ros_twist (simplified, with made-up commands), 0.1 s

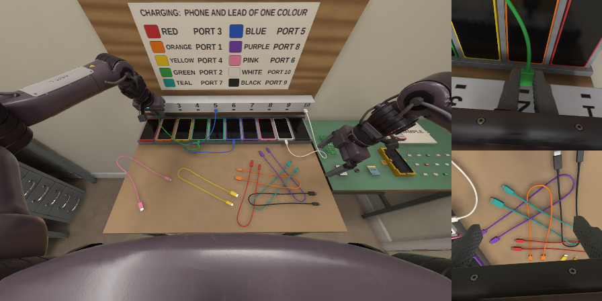R 410 -359 177, 3 25 -97, -99 13 0, 110. L 678 311 152, 39 0 -92, 0 100 0, 15. Base. Head 0 55. Camera 128 -1 638, 57 0 -82, 0 -100 0

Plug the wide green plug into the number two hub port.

right_twist: {linear: {x: 0.000, y: 0.000, z: 0.000}, angular: {x: 0.00, y: 0.00, z: 0.00}}
right_gripper: {position: 0.110}
left_twist: {linear: {x: 0.017, y: 0.001, z: -0.004}, angular: {x: 0.05, y: 0.00, z: 0.04}}
left_gripper: {position: 0.000}
cmd_vel: {linear: {x: 0.000, y: 0.000}, angular: {z: 0.00}}
head: {pan: 0.00, tilt: 0.00}
